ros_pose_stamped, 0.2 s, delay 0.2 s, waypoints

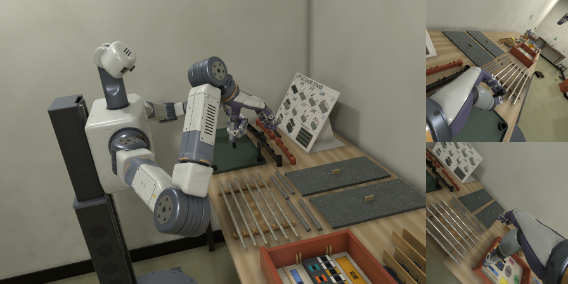R 411 -324 1184, 5 3 -100, 95 29 6, 96, tips 15 -12 123, 21 106 124, 4 106 125, -13 107 122, -28 104 102. L 471 169 961, -58 -66 -48, -78 61 11, 11, tips 15 -34 124, 24 -60 126, 7 -60 125, -10 -42 56, -22 -42 51. Base. Camera 174 -1169 1572, 14 90 -42, 97 -20 -11
right_pose: {position: {x: 0.4107, y: -0.3245, z: 1.1841}, orientation: {x: 0.594, y: 0.804, z: 0.030, w: 0.012}}
right_gripper: {position: 0.0960}
right_thumb: {thumb_x: 0.0150, thumb_y: -0.0120, thumb_z: 0.1231}
right_index: {index_x: 0.0211, index_y: 0.1056, index_z: 0.1242}
right_middle: {middle_x: 0.0040, middle_y: 0.1063, middle_z: 0.1253}
right_ring: {ring_x: -0.0125, ring_y: 0.1067, ring_z: 0.1216}
right_little: {little_x: -0.0282, little_y: 0.1044, little_z: 0.1022}
left_pose: {position: {x: 0.4714, y: 0.1693, z: 0.9607}, orientation: {x: 0.403, y: -0.760, z: 0.180, w: 0.477}}
left_gripper: {position: 0.0105}
left_thumb: {thumb_x: 0.0146, thumb_y: -0.0344, thumb_z: 0.1242}
left_index: {index_x: 0.0237, index_y: -0.0598, index_z: 0.1256}
left_middle: {middle_x: 0.0067, middle_y: -0.0601, middle_z: 0.1252}
left_ring: {ring_x: -0.0096, ring_y: -0.0420, ring_z: 0.0562}
left_little: {little_x: -0.0219, little_y: -0.0416, little_z: 0.0514}
base: {forward: 0.0000, left: 0.0000, turn_left: 0.000}

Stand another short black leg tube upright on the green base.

right_pose: {position: {x: 0.4108, y: -0.3247, z: 1.1838}, orientation: {x: 0.594, y: 0.804, z: 0.029, w: 0.012}}
left_pose: {position: {x: 0.3838, y: 0.1600, z: 0.9370}, orientation: {x: 0.277, y: -0.705, z: 0.223, w: 0.614}}
left_gripper: {position: 0.0000}
left_thumb: {thumb_x: 0.0167, thumb_y: -0.0522, thumb_z: 0.1176}
left_index: {index_x: 0.0220, index_y: -0.0499, index_z: 0.1223}
left_middle: {middle_x: 0.0056, middle_y: -0.0525, middle_z: 0.1216}
left_ring: {ring_x: -0.0098, ring_y: -0.0413, ring_z: 0.0564}
left_little: {little_x: -0.0213, little_y: -0.0408, little_z: 0.0521}
base: {forward: 0.0000, left: 0.0003, turn_left: 0.000}
